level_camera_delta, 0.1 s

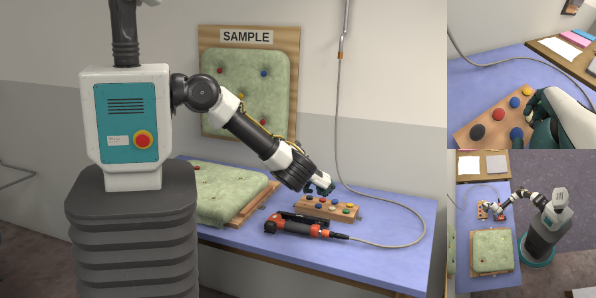R 349 687 1483, 2 94 34, 100 0 -7, 22, tips 16 21 106, 16 73 108, 6 44 74, -10 40 66, -21 39 59. Base. Camera 749, 0 32 95, 100 1 0

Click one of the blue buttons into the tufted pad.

R503539497500501500501t501500501i500501500m500500500r500500499l500500500
